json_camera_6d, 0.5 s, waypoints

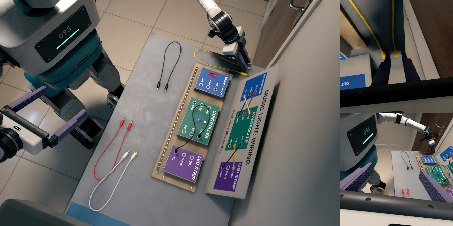R -307 -29 768, 41 -54 73, 86 49 -13, 128. L 338 -218 1199, 54 49 68, 37 -87 33, 30. Camera 1071, 2 -35 -94
{"right": {"position": [-0.307, -0.029, 0.768], "rotation": [0.291, -0.686, -0.667, 0.863, 0.489, -0.127], "gripper": 0.128}, "left": {"position": [0.338, -0.218, 1.199], "rotation": [-0.754, -0.068, 0.654, 0.368, -0.868, 0.334], "gripper": 0.030}}

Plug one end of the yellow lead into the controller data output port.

{"right": {"position": [-0.307, -0.029, 0.768], "rotation": [0.291, -0.686, -0.667, 0.863, 0.490, -0.127], "gripper": 0.128}, "left": {"position": [0.339, -0.212, 1.214], "rotation": [-0.751, -0.073, 0.656, 0.375, -0.865, 0.333], "gripper": 0.030}}
